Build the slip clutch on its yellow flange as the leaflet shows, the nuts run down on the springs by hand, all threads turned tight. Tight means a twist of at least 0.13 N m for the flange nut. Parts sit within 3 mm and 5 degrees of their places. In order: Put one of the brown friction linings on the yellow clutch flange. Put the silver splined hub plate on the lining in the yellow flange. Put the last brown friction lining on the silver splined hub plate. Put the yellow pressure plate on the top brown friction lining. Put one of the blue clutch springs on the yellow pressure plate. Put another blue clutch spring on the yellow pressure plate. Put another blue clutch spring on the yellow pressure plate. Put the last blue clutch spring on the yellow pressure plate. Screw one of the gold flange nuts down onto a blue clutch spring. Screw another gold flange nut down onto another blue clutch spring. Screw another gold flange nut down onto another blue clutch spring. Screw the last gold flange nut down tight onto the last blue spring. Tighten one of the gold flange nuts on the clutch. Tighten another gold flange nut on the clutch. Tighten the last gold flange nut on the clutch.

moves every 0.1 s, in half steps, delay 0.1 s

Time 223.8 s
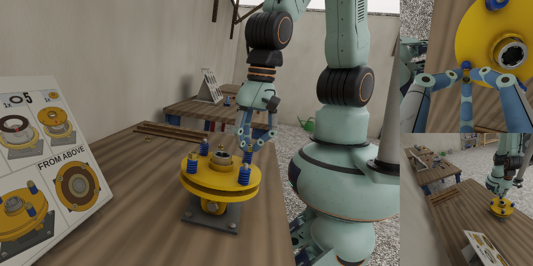C517 R534544382500600500418500558012t500486646i512507646m488507646e579417421

R500498500500616500500
R500498500500616500500
R500500498500614502500
R500498498500612502500
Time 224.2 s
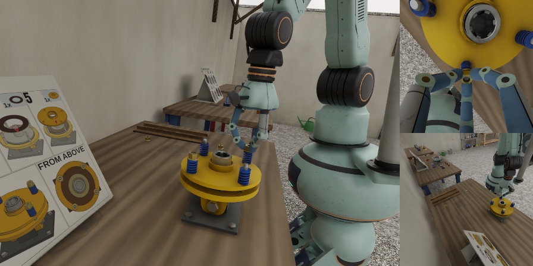C517 R534544382500600500492500600012t500486646i512507646m489507646e579417421

R500498500500616500500
R500500500500606500500
R500498500500568500500
R500498500500524500500i488494493m511491493
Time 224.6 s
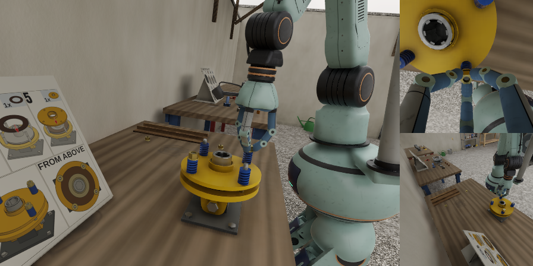C517 R534544382500600500559500580012t500486646i512507646m489507646e579417421

hold
hold
hold
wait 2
R500496500
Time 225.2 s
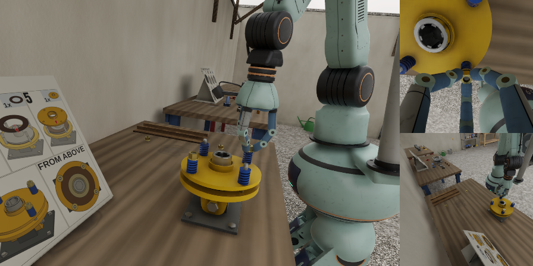C517 R534544382500600500561500579012t500486646i512507646m488507646e579417421

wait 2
Rt500507496i491495495m509493495
Rt500503499i497498499m503498499
Rt500499500i501501500m499501500
Rt500497500i503502500m497502500
Rt500496499i503502499m497502499
Rt500497500
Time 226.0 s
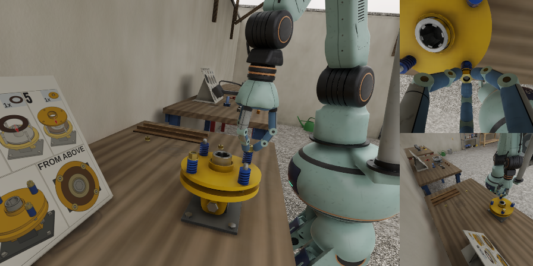C517 R534544382500600500561500579018t500483646i515509646m486509646e580417421

Ri502501500m497501500
Rt500499501
R500500500500492500500t500499501i501501501
R500500500500452500500t500499500
